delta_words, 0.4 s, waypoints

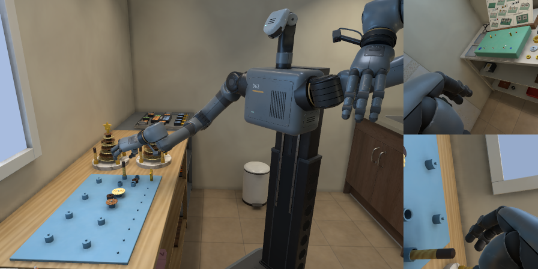R -355 474 1159, -40 74 54, -89 -18 -43, 50, tips 17 15 123, 27 83 125, 6 80 125, -13 40 66. L 331 120 572, 0 100 0, 53 0 85, 96, tips 17 13 122, 29 -106 123, 6 -107 125, -18 -107 121. Base. Camera 596, 0 30 95, 100 -1 0

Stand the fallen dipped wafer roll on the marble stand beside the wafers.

R left 1 down 1 away 10 tipnear 13 tipright 10 close 17t501514498i499490499m500490498r500500498 L right 0 B500500500
